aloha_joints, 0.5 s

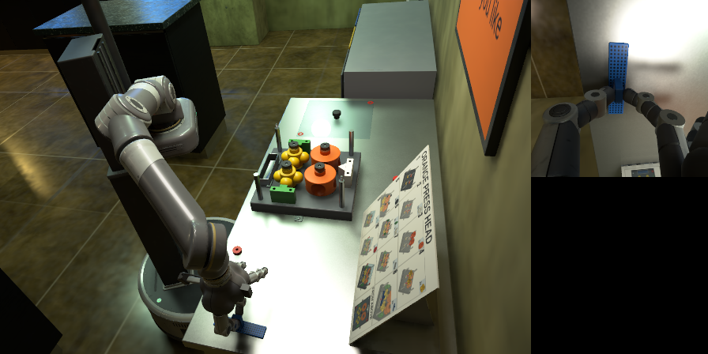R joints 96 67 40 54 -60 86 -150, 203 -700 54, 4 7 -100, 49 87 8, 8, tips 0 -18 176, 30 124 157, 0 13 178, -30 123 159. Torso joints 730. Base. Camera 294 -1213 863, 5 77 -63, 97 -18 -14
[1.683, 1.173, 0.690, 0.940, -1.042, 1.500, -2.616, 0.05, 0.000, -0.018, 0.176, 0.030, 0.124, 0.157, 0.000, 0.013, 0.178, -0.030, 0.123, 0.159, 0.730, 0.000, 0.000, 0.000]

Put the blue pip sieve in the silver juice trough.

[1.679, 1.135, 0.685, 0.930, -1.035, 1.549, -2.645, 0.00, 0.000, 0.009, 0.162, 0.030, 0.110, 0.169, 0.000, -0.026, 0.154, -0.030, 0.110, 0.170, 0.730, 0.000, 0.000, 0.000]
